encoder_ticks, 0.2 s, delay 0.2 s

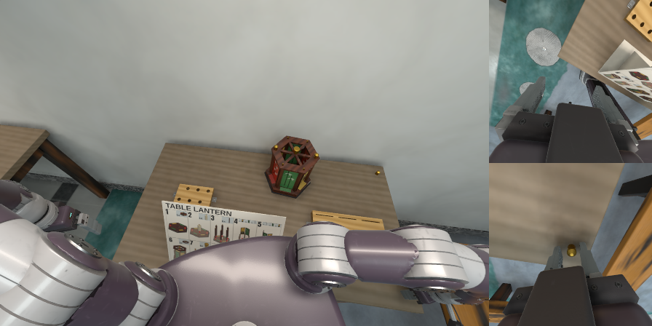R joints 108 73 24 58 1 25 -112, -79 -621 21, 0 -1 -100, 5 -100 1, 36. L joints 46 11 24 114 0 32 -46, 278 418 312, -1 0 -100, 0 -100 0, 94. Torso joints 858. Base. Camera 9 -17 922, 55 -12 -83, -21 -98 0
3277,2876,2317,2713,2057,2329,778,36,2577,2172,2319,3343,2046,2413,1520,94,858,0,0,2048

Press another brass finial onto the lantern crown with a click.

3276,2876,2317,2713,2049,2328,786,0,2576,2172,2319,3343,2046,2412,1521,94,858,0,0,2048
